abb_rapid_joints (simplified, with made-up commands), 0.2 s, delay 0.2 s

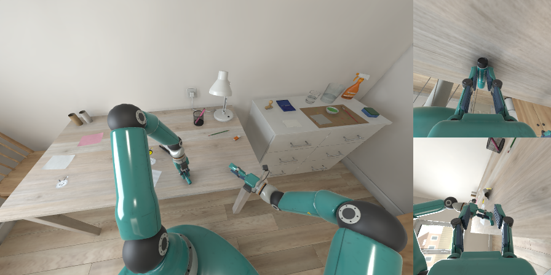R joints -11 64 106 104 61 -100, 487 156 138, 14 98 -12, 29 -15 -95, 50. L joints 36 32 116 -15 32 47, 354 373 26, -8 -23 -97, 94 -34 0, 18. Torso joints 524. Camera 125 48 751, 54 41 -73, 60 -80 0
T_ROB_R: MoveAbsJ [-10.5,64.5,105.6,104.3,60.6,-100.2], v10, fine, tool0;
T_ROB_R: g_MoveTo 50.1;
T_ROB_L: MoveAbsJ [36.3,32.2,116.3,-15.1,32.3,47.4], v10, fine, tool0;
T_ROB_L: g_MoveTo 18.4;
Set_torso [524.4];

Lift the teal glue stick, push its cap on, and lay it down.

T_ROB_L: MoveAbsJ [36.4,32.9,116.0,-15.4,31.8,47.7], v20, fine, tool0;
T_ROB_L: g_MoveTo 0.0;
